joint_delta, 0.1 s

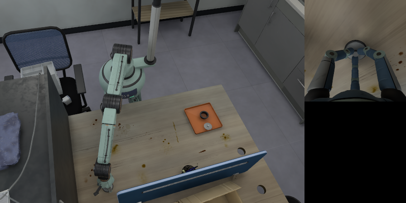R joints 21 82 33 3 58 142, 654 -251 770, 6 -1 -100, -96 -28 -6, 12, tips 0 -12 145, 11 8 144, -14 8 144. Torso joints 315. Base. Camera 1092 -195 2262, -53 21 -82, 28 96 6

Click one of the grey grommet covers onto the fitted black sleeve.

R499509493498501502505t500497500i503502500m497502500 T499 B500500500
